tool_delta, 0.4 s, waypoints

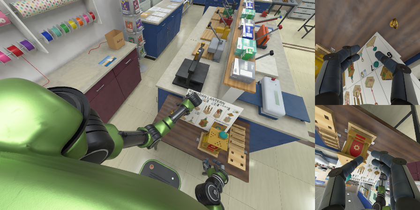R 322 730 74, 22 77 59, -96 28 -1, 17, tips 0 -18 146, 12 16 147, -12 17 147. L 220 771 450, 2 100 -7, -15 8 99, 34, tips 0 26 145, 12 -25 146, -12 -25 146. Base. Camera 934, 0 83 55, 100 0 0

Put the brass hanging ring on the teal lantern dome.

R500500500500500500499t500500500i500500500m500500500 L566599599503499469501t500500500i500500500m500500500 B500500500
